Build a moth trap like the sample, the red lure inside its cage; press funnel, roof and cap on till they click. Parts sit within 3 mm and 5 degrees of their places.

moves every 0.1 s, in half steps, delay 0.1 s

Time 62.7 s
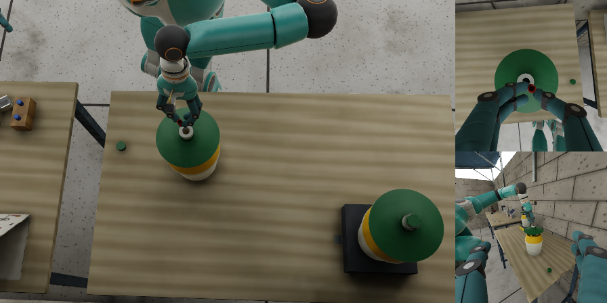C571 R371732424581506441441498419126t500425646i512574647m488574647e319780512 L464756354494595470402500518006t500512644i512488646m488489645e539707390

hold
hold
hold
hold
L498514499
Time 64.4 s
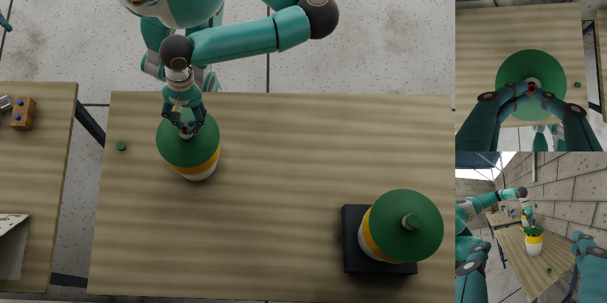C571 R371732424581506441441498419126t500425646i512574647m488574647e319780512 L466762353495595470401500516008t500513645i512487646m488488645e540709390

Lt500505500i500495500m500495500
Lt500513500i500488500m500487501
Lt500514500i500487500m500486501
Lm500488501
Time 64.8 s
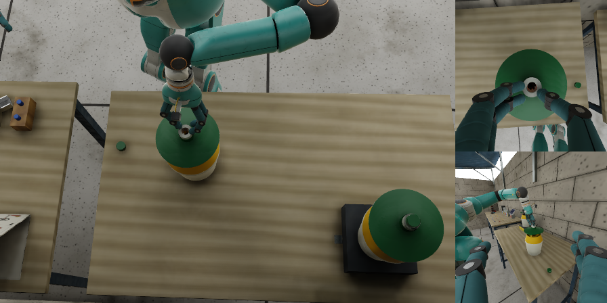C571 R371732424581506441441498419126t500425646i512574647m488574647e319780512 L466762353495595470401500516024t500521645i512480646m488481646e540709390

Lt500506501
hold
hold
L500496500t500501500
L500482500
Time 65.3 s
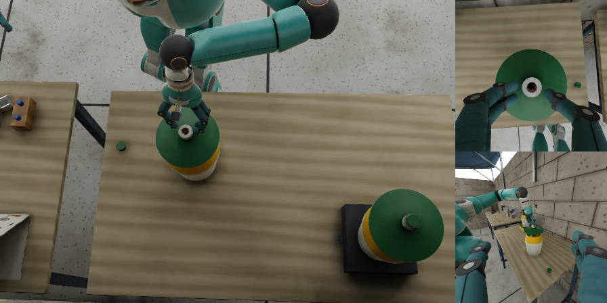C571 R371732424581506441441498419126t500425646i512574647m488574647e319780512 L466762353495595470401500516041t500530646i512472646m488472646e540708390

L493466502
L459468509495504502500
L422482515489508502500
L402498520487512502500
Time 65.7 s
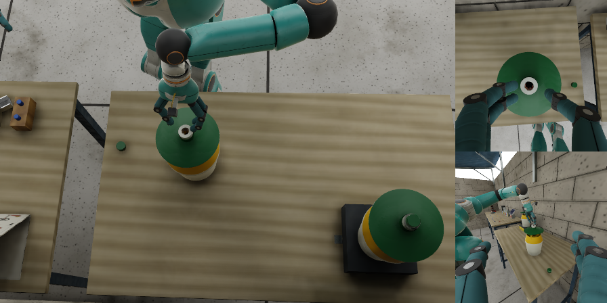C571 R371732424581507441441497419126t500425646i512574647m488574647e319780512 L462756353494595468402500517042t500530646i512471646m488472646e538707389

L396508522486514503500
L396512522486518503500e421506461
L398514523486520503500e420504467
L410530521488522504500
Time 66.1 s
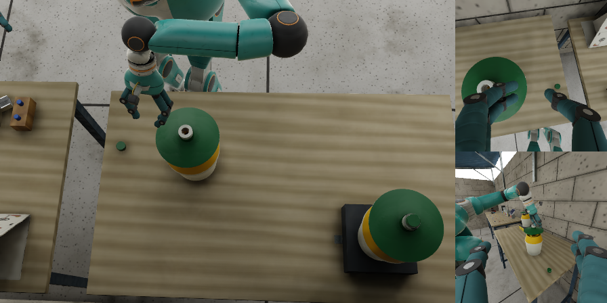C571 R371732424581507441441497419126t500425646i512574647m488574647e319780512 L438757358488590459404500530042t500530646i512472646m488472646e517709378

L424554515492522504500
L445578510497522503500
L461592507501522503500
L468600508505522498500
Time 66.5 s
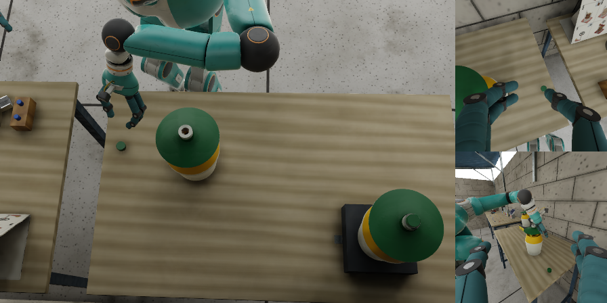C571 R371732424581506441441498419126t500425646i512574647m488574647e320780512 L424768361480588457409500542042t500530646i512472646m488472646e509715374

L466600507508522494500
L462600505513522494500e465548492
L462598505513520492500
L464596504514518490500
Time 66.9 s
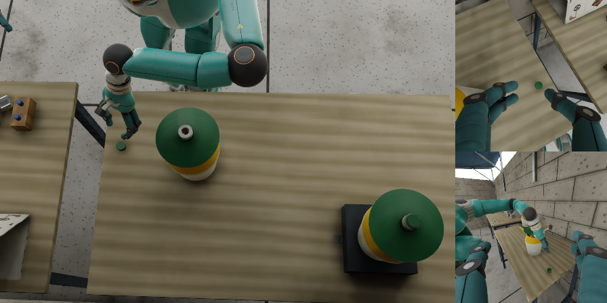C571 R371732424581507441441498419126t500425646i512574647m488574647e319780512 L416789362477591466418500557042t500530646i512472646m488472646e502727372

L469592504515514488500
L480574503514510490500
L489550502509508493500
L496524501
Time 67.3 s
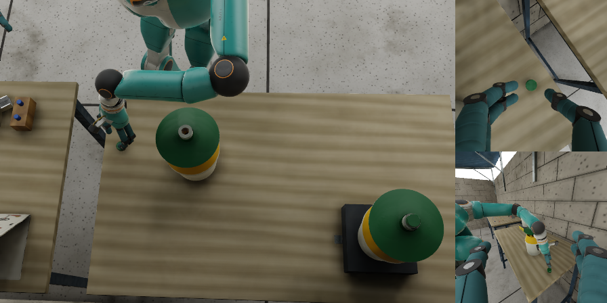C571 R371732424581507441441498419126t500425646i512574647m488574647e319780512 L409810364482596480425500566042t500530646i512472646m488472646e492738372

hold
L500500500
hold
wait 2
L498512499
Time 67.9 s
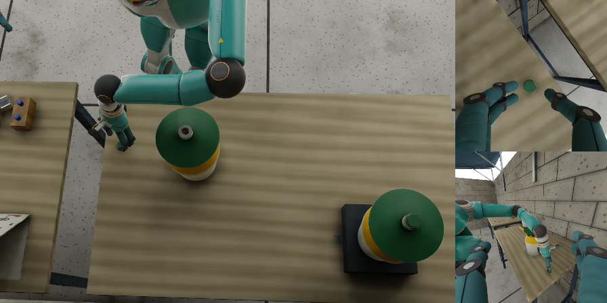C571 R371732424581506441441498419126t500425646i512574647m488574647e319780512 L409812364483596480425500567042t500530646i512472646m488472646e491738372

L499526497
L499538497
L497540497
L498538499
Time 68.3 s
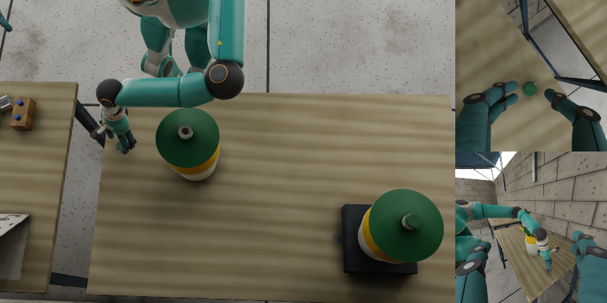C571 R371732424581506441441498419126t500425646i512574647m488574647e319780512 L408819363483597480425500567042t500530646i512472646m488472646e490743372

L500530500
L502518501
hold
hold
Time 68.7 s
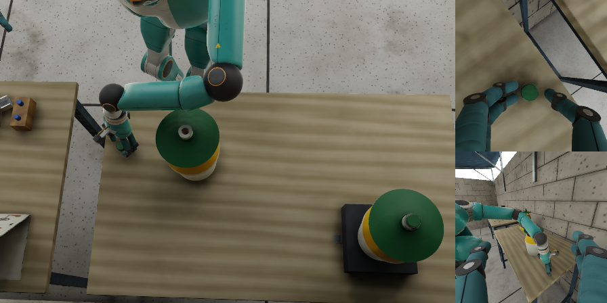C571 R371732424581506441441498419126t500425646i512574647m488574647e319780512 L408823363483596480425500567042t500530646i512472646m488472646e490745373

Lt500496500i500503500m500504500
Lt500488500i500511500m500511500
Lt500488500m500511500
Lt500498499i500501500m500501500
Lt500494498i500504499m500505499
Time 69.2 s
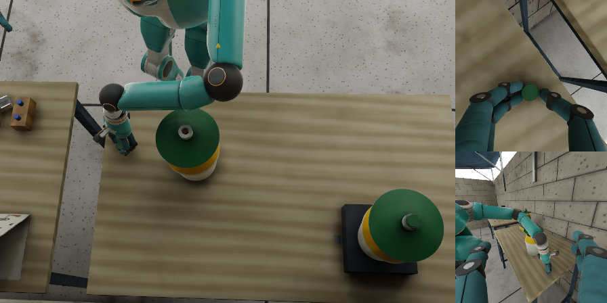C571 R371732424581506441441498419126t500425646i512574647m488574647e319780512 L408823363483596480425500567023t500520646i512480646m488480646e490745373

Lt500499500i500500501m500501500
Lt500493499i500505499m500505499
Lt500490497i500508498m500508498
L500498500t500487495i500510497m500510497
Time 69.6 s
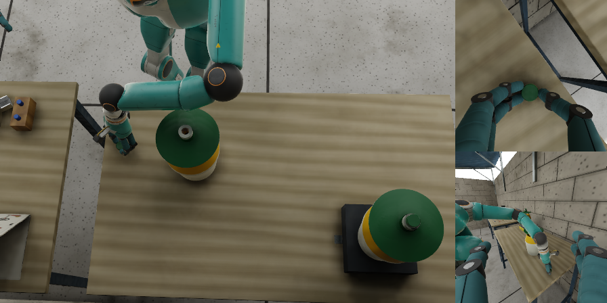C571 R371732424581506441441498419126t500425646i512574647m488574647e319780512 L408823363483596480425500567021t500519645i512480646m488481646e490745373

L501480498
L501458498
L503428499502496501500
L509406499503492499500
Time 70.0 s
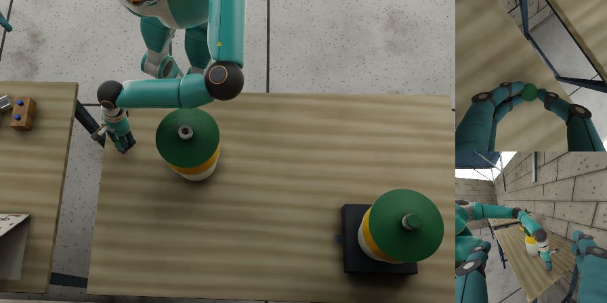C571 R371732424581506441441498419126t500425646i512574647m488574647e319780512 L409817363483596480425500566019t500517644i512481646m488482646e490743372

L514392497501488498500e517434495
L520392497500486500500e520434499
L525394494500484500500e525436501
L534398493501484498500
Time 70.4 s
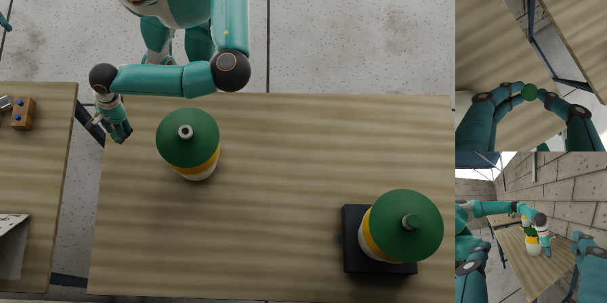C571 R371732424581506441441498419126t500425646i512574647m488574647e320780512 L412794362484597479420500559019t500517644i512481646m488482646e494730371

L543400492501482498500
L550402490500480500500
L555406488500480500500
L560412486500480500500
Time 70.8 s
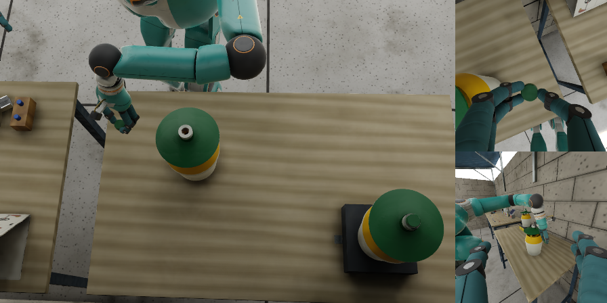C571 R371732424581506441441498419126t500425646i512574647m488574647e320780512 L422773361487597477412500548019t500517644i512481646m488482646e502718373

L571424485501482498500
L581440482501482498500
L592462480500482500500
L602482477500482500500
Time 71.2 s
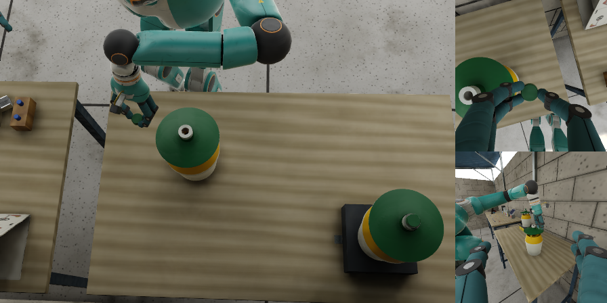C571 R371732424581506441441498419126t500425646i512574647m488574647e320780512 L438757357491597476406500535019t500517644i512481646m488482646e515710377

L606496476501484498500
L600500476501488498500e579490545
L579504482500490500500
L553504487
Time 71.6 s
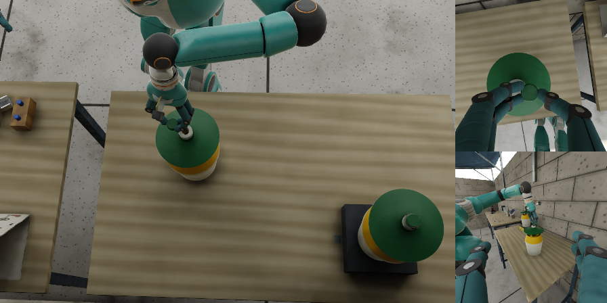C571 R371732424581507441441498419126t500425646i512574647m488574647e319780512 L460756352494597475403500525019t500517644i512481646m488482646e533708386

L526502492
L508500496501498498500
hold
L498500499500500500500
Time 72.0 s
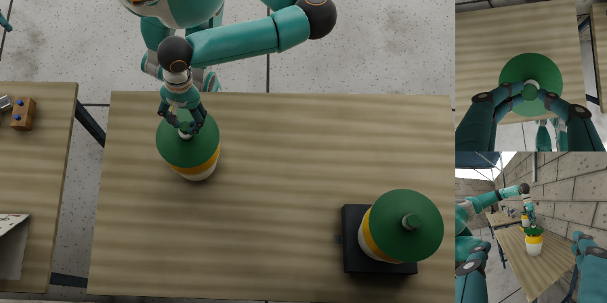C571 R371732424581506441441498419126t500425646i512574647m488574647e319780512 L465757351494597475403500522019t500517644i512481646m488482646e539707389

hold
hold
hold
L498510499
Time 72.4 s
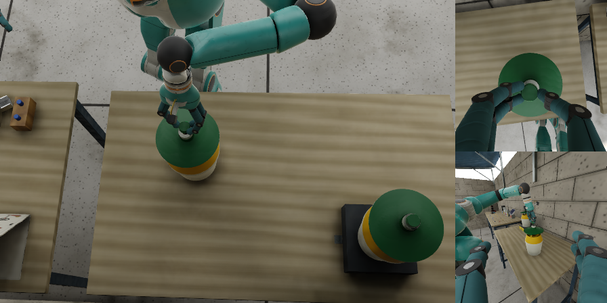C571 R371732424581506441441498419126t500425646i512574647m488574647e319780512 L465757351494597475403500523019t500517644i512481646m488482646e539707389

L498518499
L498520499
L500516500
L500516500
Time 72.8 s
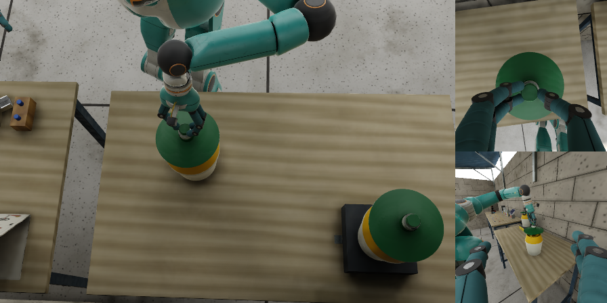C571 R371732424581506441441498419126t500425646i512574647m488574647e319780512 L465760351494597475403500523019t500517644i512481646m488482646e539709389

L500514500
hold
hold
hold
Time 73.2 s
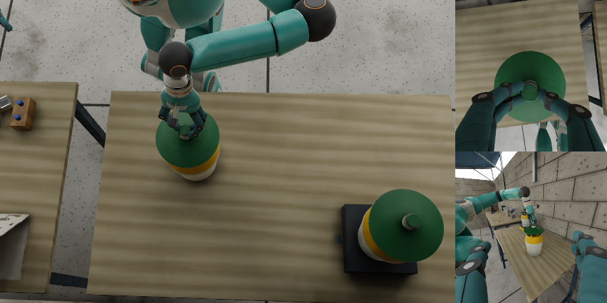C571 R371732424581506441441498419126t500425646i512574647m488574647e319780512 L465762351494597474403500523019t500518644i512481646m488482646e539709389

hold
Lt500494498i500504499m500505499
Lt500500499i500501500m500501500
Lt500502500i500498500m500498500
L500504500t500503500i500497500m500497500
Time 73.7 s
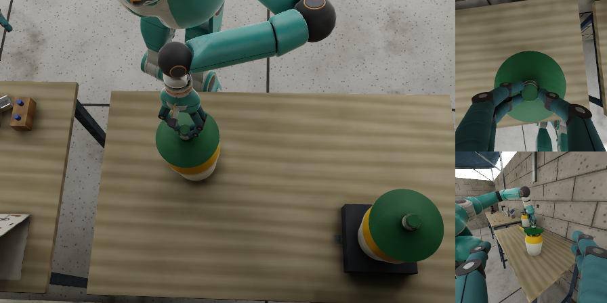C571 R371732424581506441441498419126t500425646i512574647m488574647e319780512 L465762351495597475403501523020t500518645i512481646m488481646e539709389

Lt500503500i500496500m500496500
Lt500508500i500492500m500492500
Li500494500m500491500
Lt500506501m500494500
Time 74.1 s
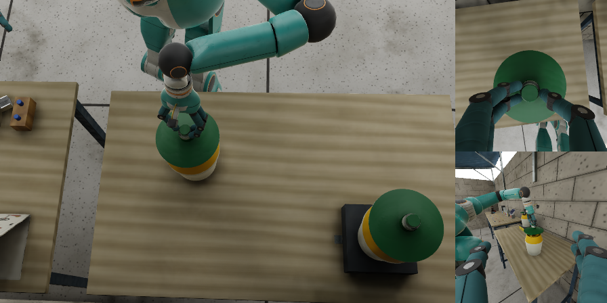C571 R371732424581506441441498419126t500425646i512574647m488574647e319780512 L465762351494597475403500523028t500522645i512477646m488477646e539709389

Lt500503501i500498500m500498501
hold
L500494500t500501500
L500480500
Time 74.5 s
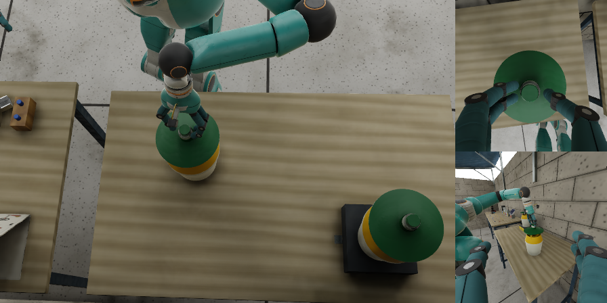C571 R371732424581506441441498419126t500425646i512574647m488574647e319780512 L465762351494597475403500523040t500529645i512472646m488472647e539709389

L500470500
L500468500
L500478500
L498488499
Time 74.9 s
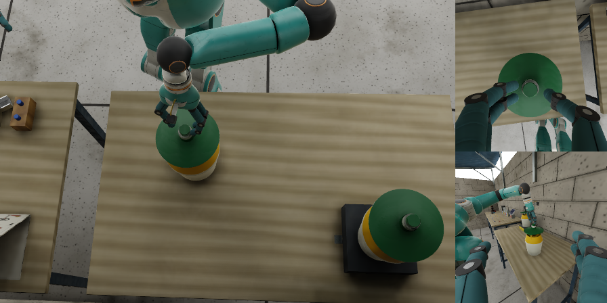C571 R371732424581506441441498419126t500425646i512574647m488574647e319780512 L465756351494597475403500523040t500529645i512472646m488472647e538707389

hold
L500500500
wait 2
L517504493504500499500
L533506484510500497500
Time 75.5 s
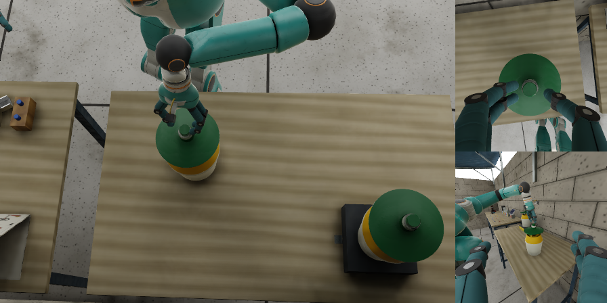C571 R371732424581506441441498419126t500425646i512574647m488574647e319780512 L465755351494597475403500523040t500529645i512472646m488472647e538707389

L538510482511500498500
L535514485511500498500
L522520491
L508526496
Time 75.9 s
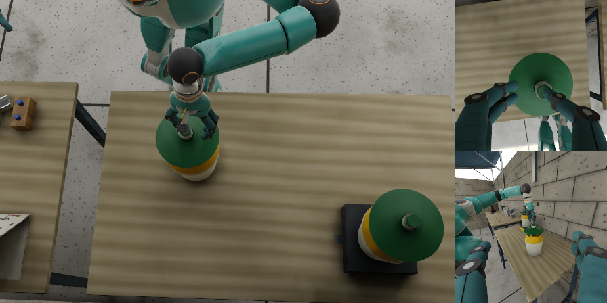C571 R371732424581506441441498419126t500425646i512574647m488574647e319780512 L472758348496598482403500523040t500529645i512472646m488472647e541708391

L500530500
L503538499t500501501
L504536499
L507536498t500504503
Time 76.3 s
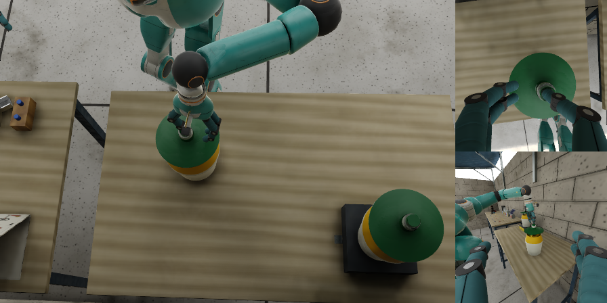C571 R370732424581506441441498419126t500425646i512574647m488574647e319780512 L472759348493598482403498523037t500526643i512472646m488472647e542709392

L507534498503500492500
Lt500505504
Lt500506504
L507526498t500506505
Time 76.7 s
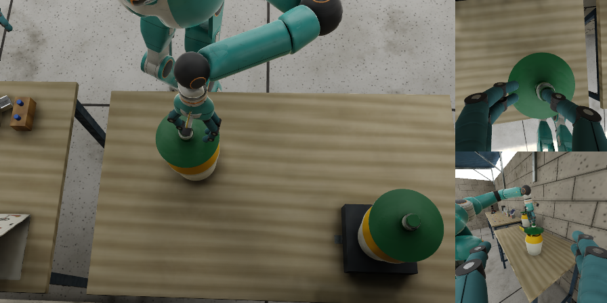C571 R370732424581506441441498419126t500425646i512574647m488574647e320780512 L472760348492598483403496523037t500526643i512472646m488472647e542709392

L507518498t500507504
L504508499t500507504
L503498499
L500480500
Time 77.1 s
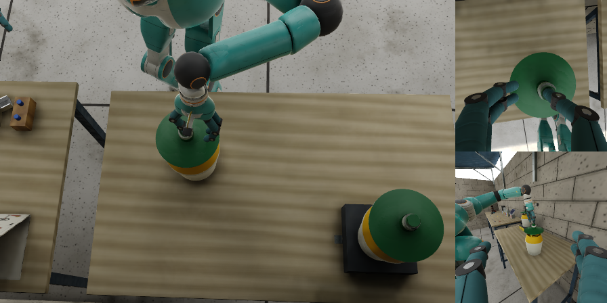C571 R371732424581506441441498419126t500425646i512574647m488574647e319780512 L473759347493598483403497523040t500529646i512472646m488472647e542709392

L497462509497500497500e495482502
L494456547485500501500t500498499e520472526
L495464585473500503500t500496498
L494480606468500506500
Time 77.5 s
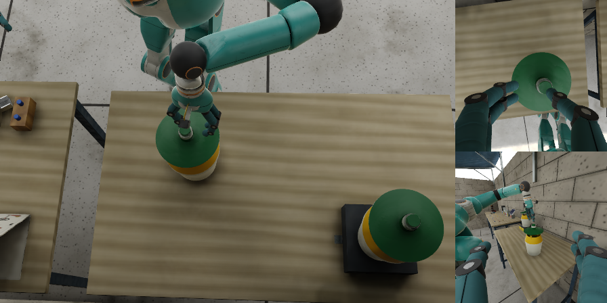C571 R371731424581506441441497419126t500425646i512574647m488574647e319780512 L472752351494598479403499523044t500533648i512472646m488472647e543706394

L493486604469500508500t500498498
L496494571479500505500
L496498535490500503500
L496500516497500501500
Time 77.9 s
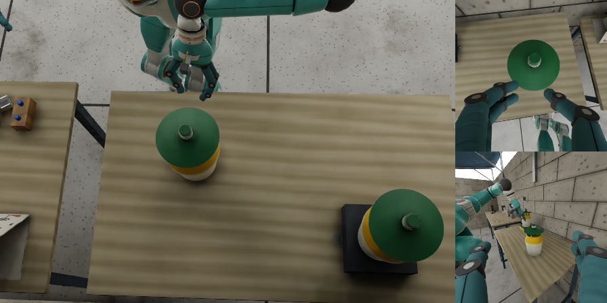C571 R371732424581506441441497419126t500425646i512574647m488574647e319780512 L471748371490590458403500523040t500529646i512472646m488472647e551702403

L495500513498502499500e498508493
L496500516496502499500e497530480
L498502516496500501500e499546474
L503500510497498503500e501536485
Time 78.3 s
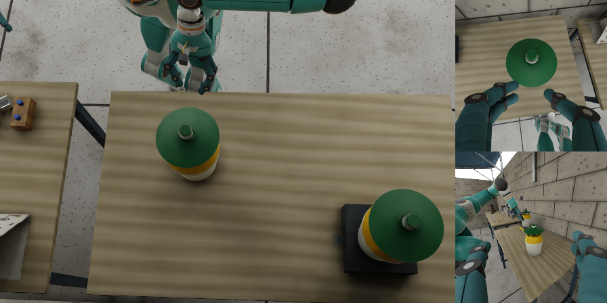C571 R371732424581506441441497419126t500425646i512574647m488574647e319780512 L470748375490589455403501524040t500529645i512472646m488472647e550707400

hold
hold
hold
hold
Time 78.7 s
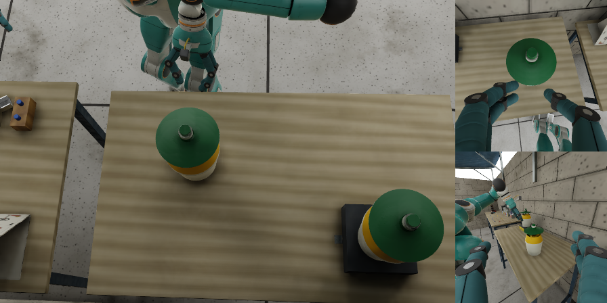C571 R371732424581506441441498419126t500425646i512574647m488574647e320780512 L471748375489588454403500523040t500529645i512472646m488472647e550709400

hold
hold
hold
hold
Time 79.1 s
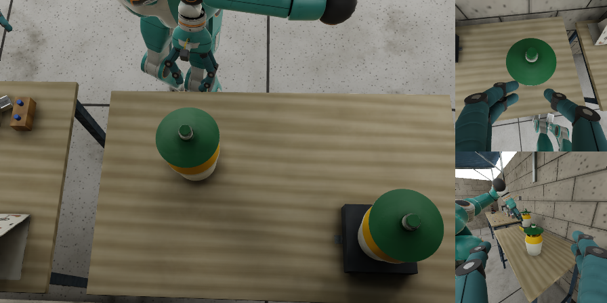C571 R371732424581506441441498419126t500425646i512574647m488574647e320780512 L471748375489588454403500523040t500529645i512472646m488472647e550709400

hold
hold
hold
hold
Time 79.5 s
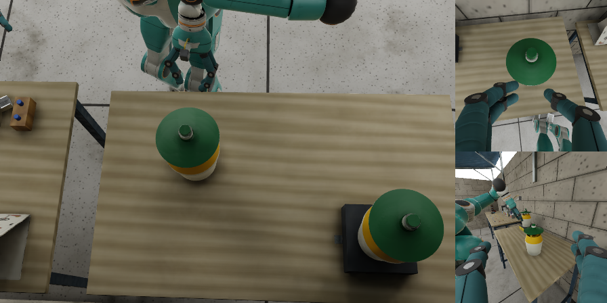C571 R371732424581506441441498419126t500425646i512574647m488574647e320780512 L471748375489588454403500523040t500529645i512472646m488472647e550709400

done
